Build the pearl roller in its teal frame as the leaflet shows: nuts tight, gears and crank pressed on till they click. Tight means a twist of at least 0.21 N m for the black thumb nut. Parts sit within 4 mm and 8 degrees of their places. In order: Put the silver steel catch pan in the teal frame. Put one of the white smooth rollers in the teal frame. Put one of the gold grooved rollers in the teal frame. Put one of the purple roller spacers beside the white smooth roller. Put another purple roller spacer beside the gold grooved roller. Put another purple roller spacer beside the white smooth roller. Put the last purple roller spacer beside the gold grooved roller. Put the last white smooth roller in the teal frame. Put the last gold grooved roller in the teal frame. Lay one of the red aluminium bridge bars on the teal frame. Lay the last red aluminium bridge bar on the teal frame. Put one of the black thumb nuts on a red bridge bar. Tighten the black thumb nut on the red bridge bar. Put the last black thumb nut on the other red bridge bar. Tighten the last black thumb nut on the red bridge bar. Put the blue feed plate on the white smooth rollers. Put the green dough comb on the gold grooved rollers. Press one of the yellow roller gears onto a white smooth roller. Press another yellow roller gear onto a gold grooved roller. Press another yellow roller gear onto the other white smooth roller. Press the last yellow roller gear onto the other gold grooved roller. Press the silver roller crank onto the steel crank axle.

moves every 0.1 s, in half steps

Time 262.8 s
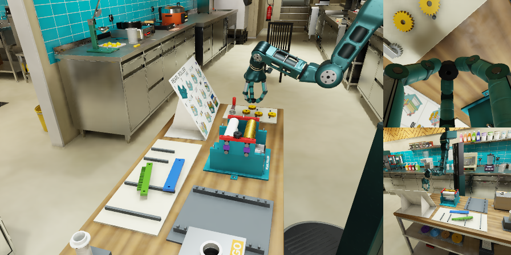C528 R565619541500600500508500400021t500482652i518510652m484509652e623577494

R441454395499452503500
R444454394499452503500
R451456392498452501500
R454456391496452502500
R459458388496450502500
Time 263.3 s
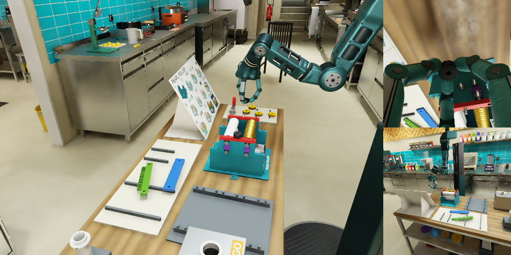C528 R551607512499600499550500413021t500482652i518510652m484509652e620577486

R465462385498448501500
R473474392500448500500i486491492
R481486401500450500500
R488504427499456498500
R494518451501464497500i486491493m512494494
